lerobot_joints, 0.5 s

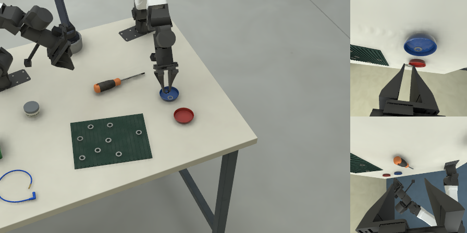R joints 50 -42 145 26 78 -16, 207 -85 121, 33 72 -61, -93 35 -8, 75. L joints 20 7 119 12 89 -2, 448 158 57, 61 -24 -75, 37 93 0, 19. Camera 1582 -594 1398, -55 39 -74, 55 83 2
{"right_j1.pos": 50.1, "right_j2.pos": -41.9, "right_j3.pos": 144.7, "right_j4.pos": 25.9, "right_j5.pos": 77.6, "right_j6.pos": -15.5, "right_grip.pos": 100, "left_j1.pos": 19.8, "left_j2.pos": 7.2, "left_j3.pos": 119.1, "left_j4.pos": 12.5, "left_j5.pos": 88.7, "left_j6.pos": -1.6, "left_grip.pos": 26}

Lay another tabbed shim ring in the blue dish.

{"right_j1.pos": 50.1, "right_j2.pos": -41.9, "right_j3.pos": 144.7, "right_j4.pos": 25.9, "right_j5.pos": 77.6, "right_j6.pos": -15.5, "right_grip.pos": 100, "left_j1.pos": 17.3, "left_j2.pos": 2.4, "left_j3.pos": 128.4, "left_j4.pos": 8.6, "left_j5.pos": 87.1, "left_j6.pos": -3.4, "left_grip.pos": 25}
